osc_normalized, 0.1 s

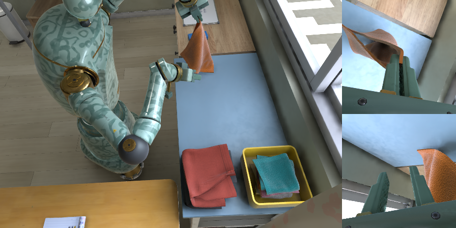R 539 -119 961, 62 42 -67, -77 51 -39, 32. L 571 66 1106, 34 33 -88, 91 12 39, 3. Base. Camera 464 -781 1695, -3 55 -83, 100 -3 -6

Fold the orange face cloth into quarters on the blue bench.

[-0.012, 0.044, -0.011, 0.099, -0.010, -0.028, 0.42, 0.021, 0.012, 0.025, 0.010, 0.012, 0.014, 0.99, 0.000, 0.000, 0.000]
